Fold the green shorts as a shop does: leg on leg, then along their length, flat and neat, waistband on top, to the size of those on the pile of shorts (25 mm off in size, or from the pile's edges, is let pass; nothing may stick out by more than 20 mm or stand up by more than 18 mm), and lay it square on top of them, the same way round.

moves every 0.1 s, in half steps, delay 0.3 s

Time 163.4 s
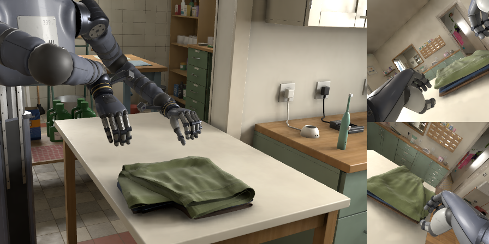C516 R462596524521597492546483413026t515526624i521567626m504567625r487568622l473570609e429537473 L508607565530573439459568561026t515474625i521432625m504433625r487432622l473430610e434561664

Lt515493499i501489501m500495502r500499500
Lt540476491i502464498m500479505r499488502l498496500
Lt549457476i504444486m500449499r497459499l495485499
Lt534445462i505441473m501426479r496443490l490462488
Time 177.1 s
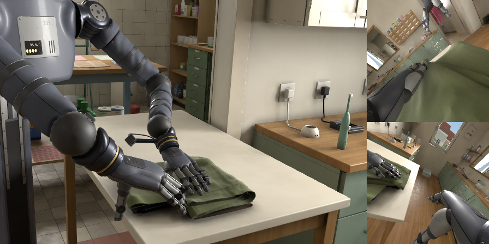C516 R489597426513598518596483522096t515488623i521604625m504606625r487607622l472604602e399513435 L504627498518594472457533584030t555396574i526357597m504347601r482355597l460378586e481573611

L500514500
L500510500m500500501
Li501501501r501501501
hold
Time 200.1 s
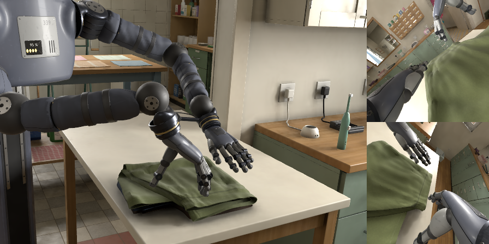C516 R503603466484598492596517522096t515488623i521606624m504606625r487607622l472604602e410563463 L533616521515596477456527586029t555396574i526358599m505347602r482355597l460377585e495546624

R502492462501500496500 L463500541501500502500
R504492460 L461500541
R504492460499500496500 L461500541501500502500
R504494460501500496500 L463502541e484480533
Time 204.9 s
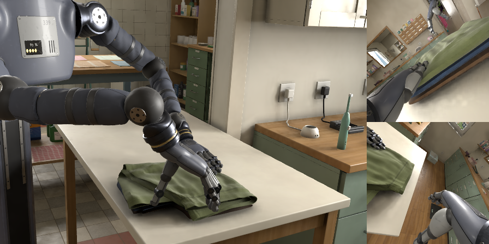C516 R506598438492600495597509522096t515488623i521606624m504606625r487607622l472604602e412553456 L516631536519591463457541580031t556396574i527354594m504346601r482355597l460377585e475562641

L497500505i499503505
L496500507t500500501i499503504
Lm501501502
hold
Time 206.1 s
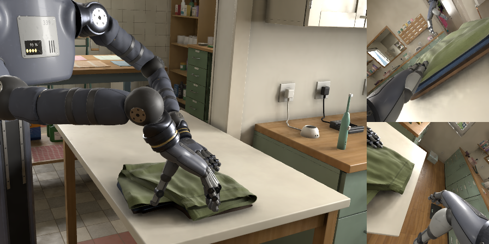C516 R506598438492600495597509522096t515488623i521606624m504606625r487607622l472604602e412553456 L514631538518591464457541580030t556396574i526356596m505347601r482356597l460377585e473561643

L500484500t501500500
L499480498t499500500m500500499
L498478499502500499500t499500500i500499499
L498478501t497499500m500499499
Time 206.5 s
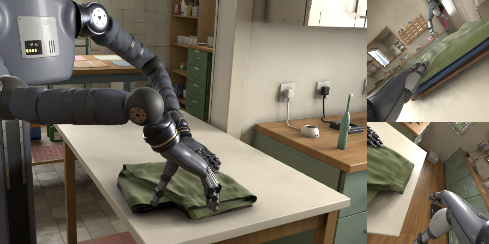C516 R506598438492600495597509522096t515488623i521606624m504606625r487607622l472604602e412553456 L514630538518591464457541580029t556396575i527358598m505347603r482355598l460377585e474560644

L498480501t498499500i499499499
L498482501502502499500t498499500
L493484498t501500500
L486486495502500499500e511484501
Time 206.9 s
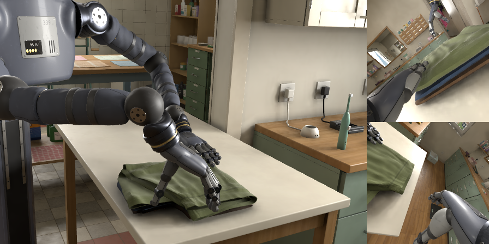C516 R506598438492600495597509522096t515488623i521606624m504606625r487607622l472604602e412553456 L514625538519592464457540581029t555396575i527357597m505346602r482356598l460377585e476557645

L473488491502500499500
L460488484502500499500t501500500
L449492480502500499500
L444494477504500499500t501500500
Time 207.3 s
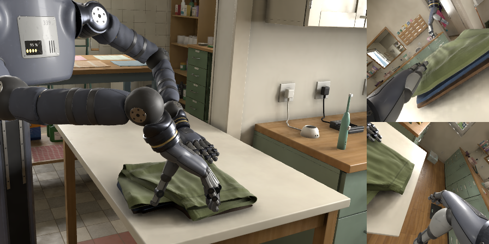C516 R506598438492600495597509522096t515488623i521606624m504606625r487607622l472604602e412553456 L513622538519592466457539581030t555396575i526357597m505347602r482356598l460377585e478553645

L442496476t499499500
L444500475503502497500t499500500
L446506475503502497500t501500500
L448510474503500497500
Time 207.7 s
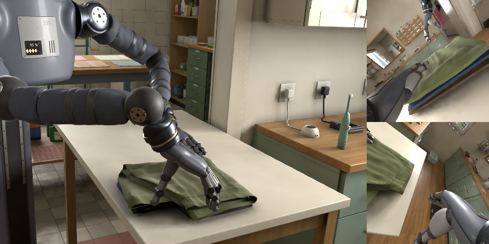C516 R506598438492600495597509522096t515488623i521606624m504606625r487607622l472604602e412553456 L501620533519593468457538582030t556396575i526357597m505347602r482356598l460377585e478555644

L458514480
L474514488502500499500t499499500
L488514495
L497514497t499500500
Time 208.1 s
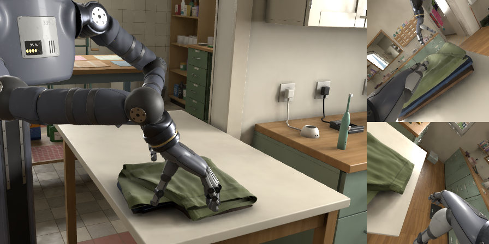C516 R506598438492600495597509522096t515488623i521606624m504606625r487607622l472604602e412553456 L490622528521593470458537583030t557397575i526357597m505347602r482356598l460377585e475561641

L499516496t498499500
L499516496t499499500
L499516498
L499514498
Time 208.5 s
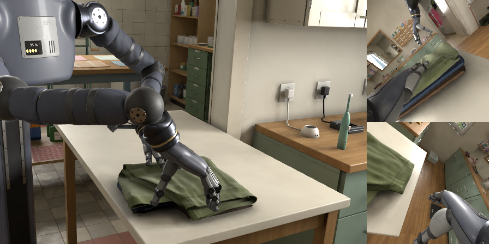C516 R506598438492600495597509522096t515488623i521606624m504606625r487607622l472604602e412553456 L487625527521593470458536583030t557397574i526357597m505347602r482356598l460377585e474565639

L501514498t501500500
L501514498t499500500
L501510498t500501500
L501506498t497499500
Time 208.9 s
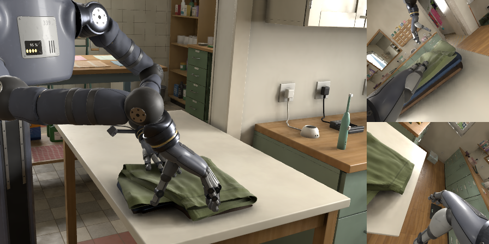C516 R506598438492600495597509522096t515488623i521606624m504606625r487607622l472604602e412553456 L487628526521593470458536583030t556396574i526357597m505346602r482356598l460377585e473567638

Lt499500500
Li501501501
L500502500t502501500m500501501r500500499
Lt501500500
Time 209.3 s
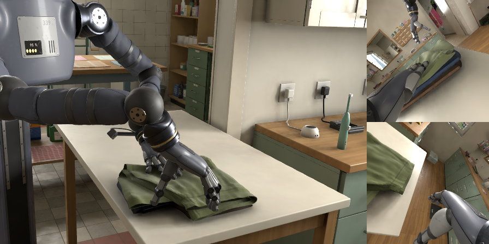C516 R506598438492600495597509522096t515488623i521606624m504606625r487607622l472604602e412553456 L487630526521593470458537583030t556396574i526356596m505346601r482355598l460377585e472569637

L501502498e509494496
L502502493i500501501
L506502490r500500501
L505502488
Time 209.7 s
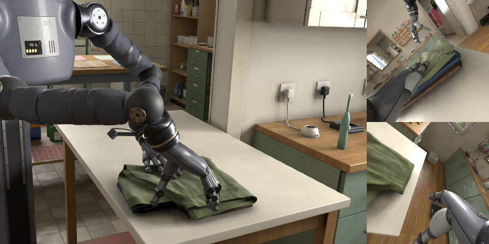C516 R506598438492600495597509522096t515488623i521606624m504606625r487607622l472604602e412553456 L487630526521593470458537583030t556396574i527356596m505346602r482355597l460377585e472569637

L505500488m499501501
L505502488
L506502490t499500501
L506502490
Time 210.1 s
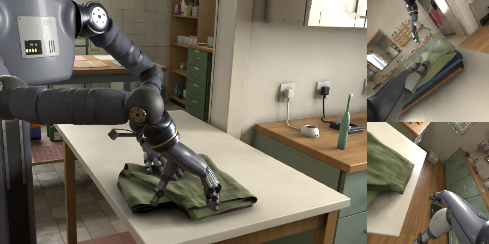C516 R506598438492600495597509522096t515488623i521606624m504606625r487607622l472604602e412552456 L488630524521593470459537583030t556396574i527357597m505346602r482355597l460377585e473569636

L508502490
L507502488t501500500m501501501
L505502488
L505502488t499500500
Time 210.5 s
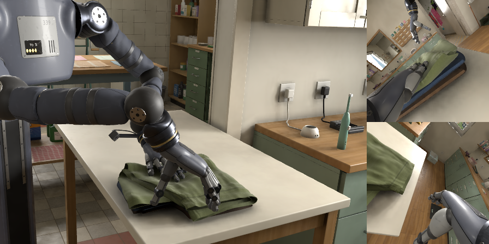C516 R506598438492600495597509522096t515488623i521606624m504606625r487607622l472604602e412552456 L490630522521593470459537583030t555396575i527357597m504347602r482355597l460377585e474570634

L504502493t497499500
Lt496499500
Lt499500500
hold
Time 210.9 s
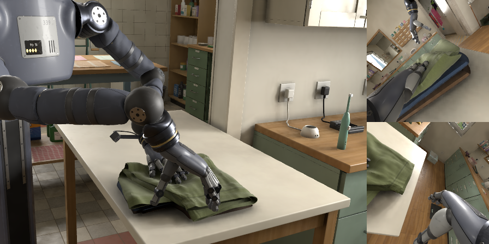C516 R506598438492600495597509522096t515488623i521606624m504606625r487607622l472604602e412552456 L491630519521593470458537583030t557397575i527357597m504347602r482355597l460377585e474570632

Lt502501500
L503502495
L507502488t502500500
L510502485
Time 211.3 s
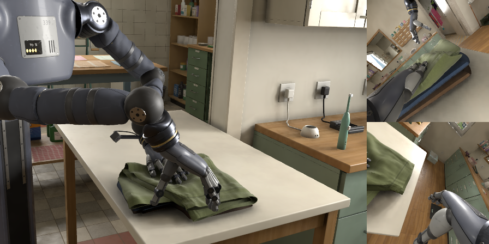C516 R506598438492600495597509522096t515488623i521606624m504606625r487607622l472604602e412552456 L491630519521593470459537583029t554396574i527357597m504347602r482355597l460377585e474570631

L510502483i499500501
L510502483
L510500485
L510502485t499500500i500501501
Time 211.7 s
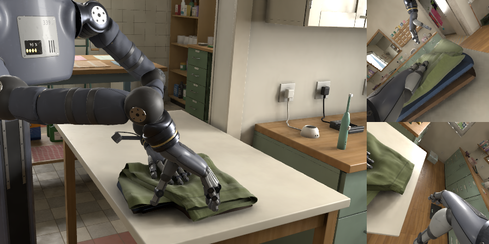C516 R506598438492600495597509522096t515488623i521606624m504606625r487607622l472604602e412552456 L492630517522593470459537583030t557396574i527357597m505347602r482355597l460377585e475571630

L510502485m499500500
L510500483i501500500
L510502485i501501500
L512502484i501500499
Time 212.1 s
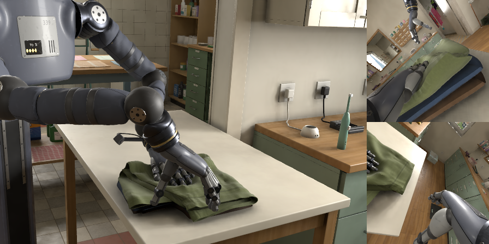C516 R506598438492600495597509522096t515488623i521606624m504606625r487607622l472604602e412552456 L495630514521593470459537583029t556396574i526357598m505347602r482355597l460377585e476572627

L512502482i501500498m501500500
L510502483i500500498
L510502485i500500498
L510502485i500500497
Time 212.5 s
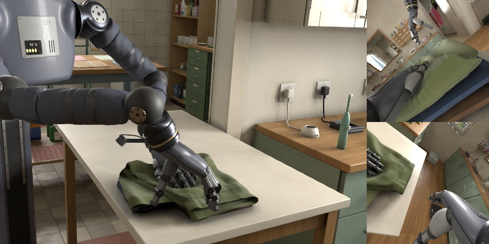C516 R506598438492600495597509522096t515488623i521606624m504606625r487607622l472604602e412552456 L497630510522593469459537583029t556396574i527359600m504347602r482355597l460377585e477572624

L510502485i500499495
L507502488i501496491
Li501495492
Li501495495m499500500
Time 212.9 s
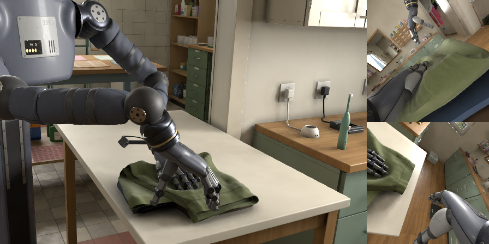C516 R506598438492600495597509522096t515488623i521606624m504606625r487607622l472604602e412552456 L499630507521593470459537583029t556396574i527358599m505347602r482355597l460377585e479573620

Li500501504
Li499503507
L501502502i499504506m500500501
L499502504
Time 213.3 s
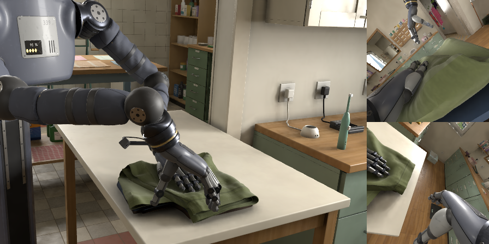C516 R506598438492600495597509522096t515488623i521606624m504606625r487607622l472604602e412552456 L500630506521593470458536583032t556396574i528353590m504346601r482355597l460377585e479573619

L497500505m500501501
L496500507
L496502507
L496502507i500500501
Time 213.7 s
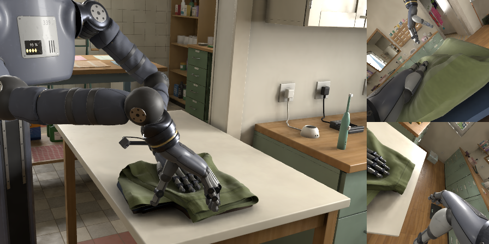C516 R506598438492600495597509522096t515488623i521606624m504606625r487607622l472604602e412552456 L499630506521593470459536583030t556396574i527356596m504346602r482355597l460377585e479573619

L496502507t499500500
L496500507
L497500505
hold
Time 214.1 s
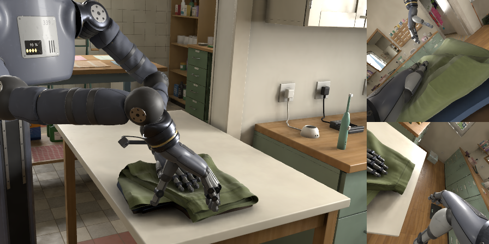C516 R506598438492600495597509522096t515488623i521606624m504606625r487607622l472604602e412552456 L499630508521593470458536583030t556396574i527356596m504346602r482355597l460377585e479573620

hold
L500494500t499500500m501501501e510490499
L500486500t498499500r500501501e513486501
L500482500t499499501i500501500e511488503
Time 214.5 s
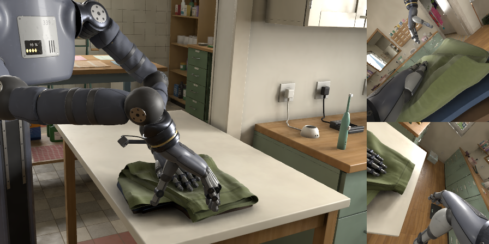C516 R506598438492600495597509522096t515488623i521606624m504606625r487607622l472604602e412552456 L498630509521593470458536583030t554396574i527356596m504346602r482355597l460377585e478572621

L498480501t500499500i500500499e509490504
L498478501t502500500i500500499m499500500e507490504
L499478502500502500500r500499499e507488504
L501478502t502501500e507488504
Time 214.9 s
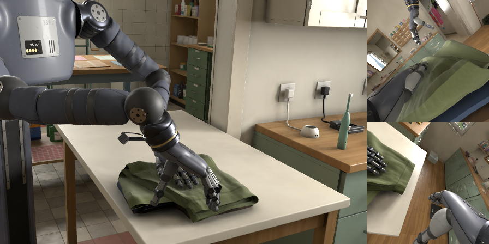C516 R506599438492600495597509522096t515488623i521606624m504606625r487607622l472604602e412553456 L498627509521593470458536583028t554395574i527357597m505347602r482356598l460377585e480570621

L499478504
L497478513t500501500
L495478528501500502500t499500500
L492478550
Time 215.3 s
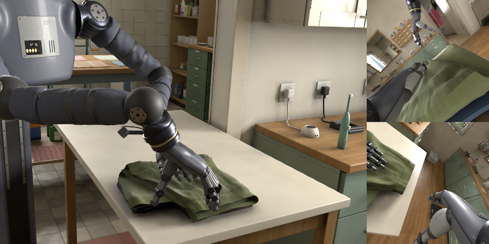C516 R506598438492600495597509522096t515488623i521606624m504606625r487607622l472604602e412552456 L498622509521593470459536584029t556396574i527357596m504347602r482355597l460377585e482568623

L491478567
L491484575499500502500
L491492577t501500500
L490496573
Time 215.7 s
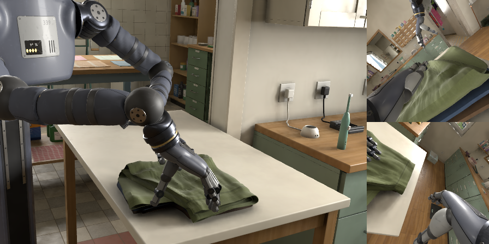C516 R506599438492600495597509522096t515488623i521606624m504606625r487607622l472604602e412552456 L497618517520593470459536584029t555396574i527357596m504347602r482355597l460377585e482564629

L490498571501500502500
L490500573
L490502573499500502500
L492502572
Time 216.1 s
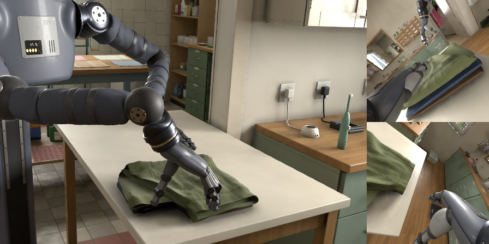C516 R506598438492600495597509522096t515488623i521606624m504606625r487607622l472604602e412552456 L495616533519593470458536584029t556396574i527357596m504347602r482355597l460377585e479554643

L492500572
L492500570501498502500e493436529
L491502567
L492502564
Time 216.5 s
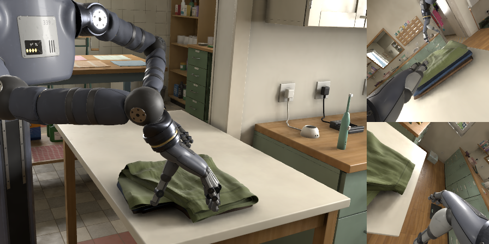C516 R506598438492600495597509522096t515488623i521606624m504606625r487607622l472604602e412552456 L493616549518593469458536583029t556396574i527357596m504347602r482355597l460377585e474543655

L492502562
L493502560
L494502555499500502500
L494502549
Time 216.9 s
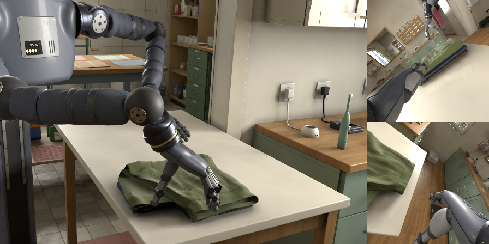C516 R506598438492600495597509522096t515488623i521606624m504606625r487607622l472604602e412553456 L491616564518593469457536583029t556396574i527357596m504347602r482355597l460377585e473529660

L495500543
L496500526
hold
hold
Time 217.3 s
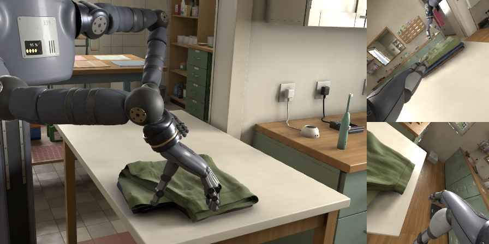C516 R506598438492600495597509522096t515488623i521606624m504606625r487607622l472604602e412553456 L489616575517593468457536583029t556396574i527357596m504347602r482355597l460377585e475518659

L500500500
L501500498
L509500481
L519500464
L525498454
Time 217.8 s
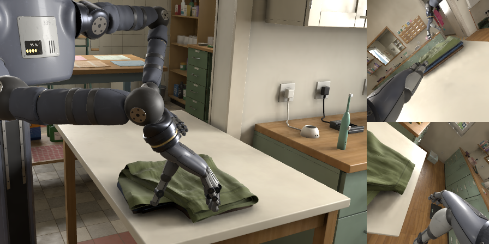C516 R506598438492600495597509522096t515488623i521606624m504606625r487607622l472604602e412553456 L489616578517593468457536583029t556396574i527357596m504347602r482355597l460377585e476515659

L528498449
L531498446
L533498446498500499500
L533498444
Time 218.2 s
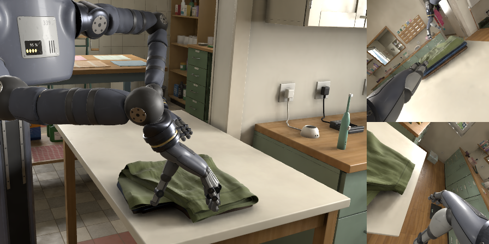C516 R506598438492600495597509522096t515488623i521606624m504606625r487607622l472604602e412553456 L494616570517594469457535583029t556396574i527357596m504347602r482355597l460377585e474521660

L532498442
L532498440
L532500442
L531500444499498498500
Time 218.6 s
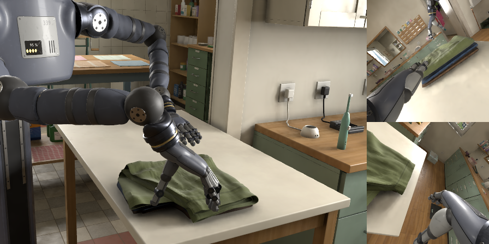C516 R506598438492600495597509522096t515488623i521606624m504606625r487607622l472604602e412553456 L501616558517593468457536582029t556396574i527357596m504347602r482355597l460377585e473533659

L530500449498498499500
L528500451498500499500
L527502454
L525510454498500499500
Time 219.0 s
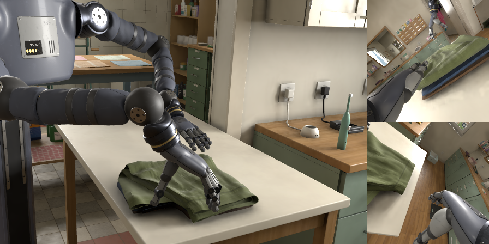C516 R506598438492600495597509522096t515488623i521606624m504606625r487607622l472604602e411553456 L508616545517593468456537582029t556396574i527357596m504347602r482355597l460377585e477542652

L524518458
L520522468
L515522477
L505522488
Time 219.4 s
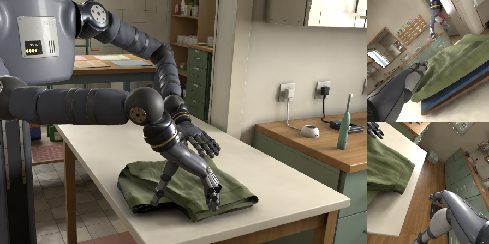C516 R506598438492600495597509522096t515488623i521606624m504606625r487607622l472604602e411553456 L514618535518592466457538582029t556396574i527357596m504347602r482355597l460377585e482549644

L501520496
L501518502
L499518502
L500518500
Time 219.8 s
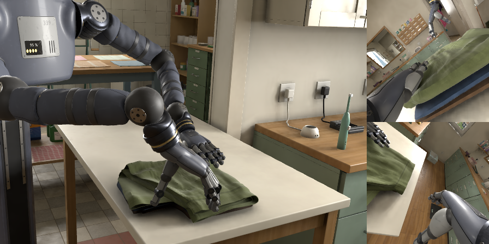C516 R506598438492600495597509522096t515488623i521606624m504606625r487607622l472604602e411553456 L516623531518592466457539582029t556396574i527357596m504347602r482355597l460377585e483554639

L498518501e495512495
L498516501e495510497
L501516502499500498500e493510498
L501514502
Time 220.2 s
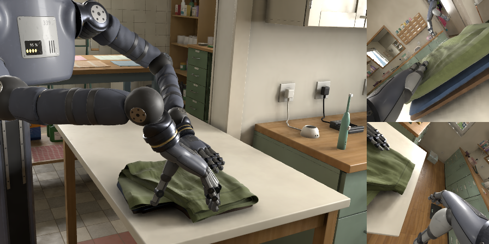C516 R506598438492600495597509522096t515488623i521606624m504606625r487607622l472604602e412553456 L516627531518592466457539582029t556396574i527357596m504347602r482355597l460377585e481557638

L499512502
L497508505
L494502508i500500501
L495500512
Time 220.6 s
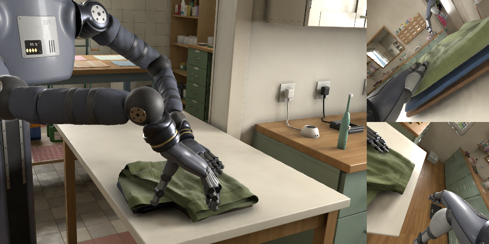C516 R506598438492600495597509522096t515488623i521606624m504606625r487607622l472604602e412552456 L516630531519592465457539581029t556396574i527357596m504347602r482355597l460377585e480559637

L495500512t499500500
L493502512m501500500
L494502510
L494500510i500501501
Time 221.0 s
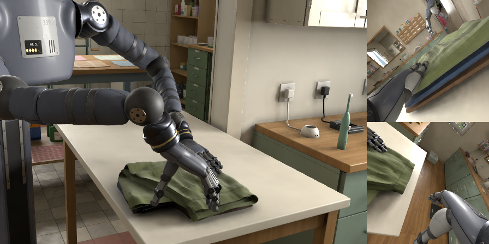C516 R506598438492600495597509522096t515488623i521606624m504606625r487607622l472604602e412552456 L515630533519592465457539581030t556396574i527356596m504347602r482355597l460377585e479560638

L494500510
L495500512t501500501i500502501m500501501
L495500512
L492502510
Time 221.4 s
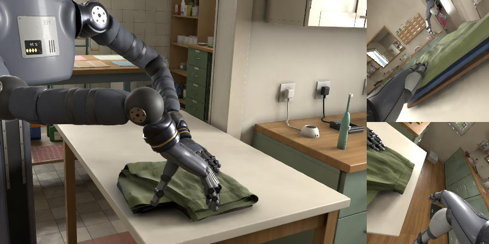C516 R506598438492600495597509522096t515488623i521606624m504606625r487607622l472604602e412552456 L514630535519592466457539581030t555396574i527356596m505346601r482355597l460377585e477559640

L494502510i501501501
Li501501502
L499500502
Li500501502m499501501
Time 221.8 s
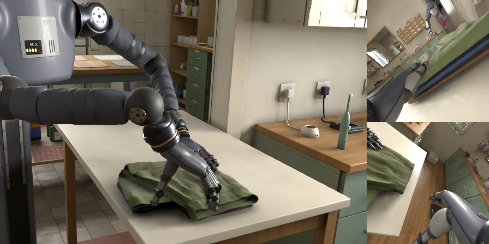C516 R506598438492600495597509522096t515488623i521606624m504606625r487607622l472604602e412552456 L513630537519592465457539581029t555396575i526357596m505347602r482355597l460377585e476559642

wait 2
L500502500498500501500
L500506500m500500501
L500508500498500499500t501500500
L499506498i500500501
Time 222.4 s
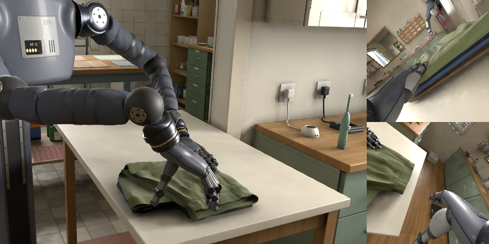C516 R506598438492600495597509522096t515488623i521606624m504606625r487607622l472604602e412552456 L512630538519592465457539581029t555396575i527357597m504347602r482355597l460377585e475559643

L499508498498500499500
L502508499i500501501m500500499
Li500501500
Lm500501501
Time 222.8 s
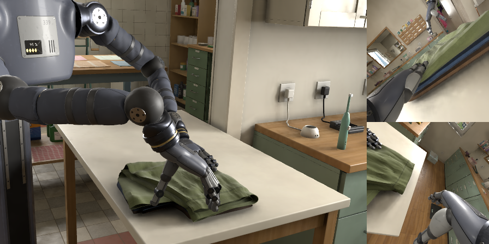C516 R506598438492600495597509522096t515488623i521606624m504606625r487607622l472604602e412552456 L512631537519591464457541580030t556396574i527356597m504346602r482355597l460377585e473561643

Li500501501
hold
Lm500502502
hold
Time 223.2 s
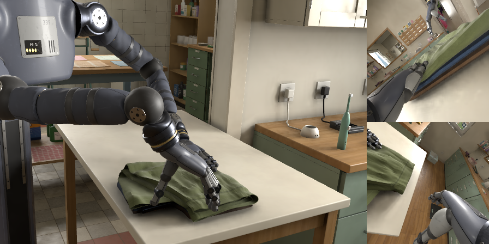C516 R506598438492600495597509522096t515488623i521606624m504606625r487607622l472604602e412552456 L513632537520591462458542580030t556396574i527356596m504346601r482355597l460377585e472563643

hold
Lt500500501
L498496501i500502502
L498486501t501501501
L500480500t498500501
L499476498t499500500
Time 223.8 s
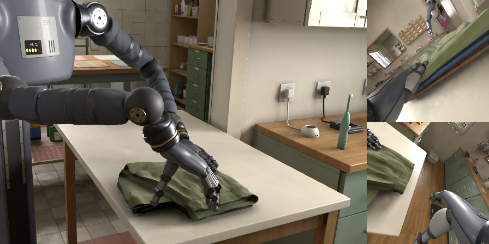C516 R506598438492600495597509522096t515488623i521606624m504606625r487607622l472604602e412552456 L513632537520591462458542580030t556396574i527356596m504347602r482355597l460377585e472563643

L498474499502500499500i500499499m500499499
L496476499
L494476500
L487478499
